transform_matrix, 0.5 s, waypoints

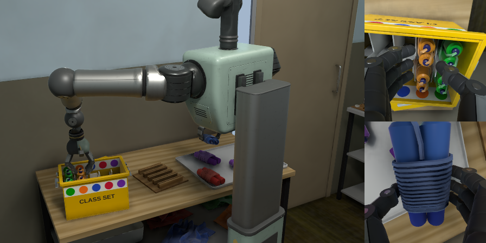R 525 -390 136, -7 32 -95, 47 85 25, 68, tips 0 -44 145, 23 41 147, 0 41 146, -23 41 147. L 522 376 209, 3 -4 -100, 38 93 -2, 33, tips 0 25 145, 23 -23 147, 0 -26 147, -23 -25 147. Base. Camera -861 1020 963, 71 -62 -35, -66 -75 -1
right matrix: -0.881 0.469 -0.065 0.525 0.427 0.846 0.319 -0.390 0.205 0.253 -0.945 0.136; gripper: 0.068; thumb: 0.000 -0.044 0.145; index: 0.023 0.041 0.147; middle: 0.000 0.041 0.146; ring: -0.023 0.041 0.147
left matrix: -0.925 0.378 0.026 0.522 0.377 0.925 -0.036 0.376 -0.038 -0.024 -0.999 0.209; gripper: 0.033; thumb: 0.000 0.025 0.145; index: 0.023 -0.023 0.147; middle: 0.000 -0.026 0.147; ring: -0.023 -0.025 0.147
base: 0.000 0.000 0.000

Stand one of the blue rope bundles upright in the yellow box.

right matrix: -0.691 0.713 -0.120 0.529 0.496 0.588 0.638 -0.278 0.526 0.381 -0.760 0.188; gripper: 0.053; thumb: 0.000 -0.012 0.138; index: 0.023 0.024 0.144; middle: 0.000 0.023 0.144; ring: -0.023 0.022 0.144
left matrix: -0.974 0.228 0.013 0.525 0.228 0.973 -0.030 0.305 -0.020 -0.027 -0.999 0.318; gripper: 0.034; thumb: 0.000 0.026 0.145; index: 0.023 -0.025 0.147; middle: 0.000 -0.025 0.147
